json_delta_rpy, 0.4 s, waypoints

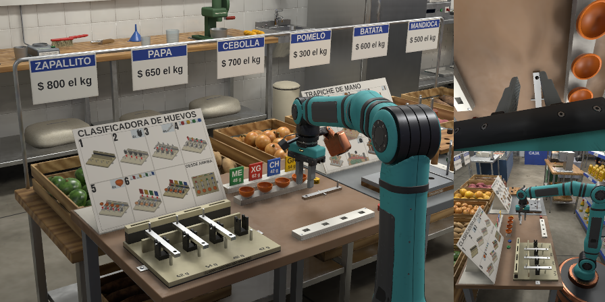R 642 -121 67, 0 1 -100, 96 26 0, 34. Camera -842 872 767, 85 -42 -32, -44 -90 0

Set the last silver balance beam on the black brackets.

{"arm": {"position": {"x": 22.1, "y": -65.2, "z": -15.0}, "rotation": {"roll": -0.4, "pitch": -0.2, "yaw": -7.7}}}
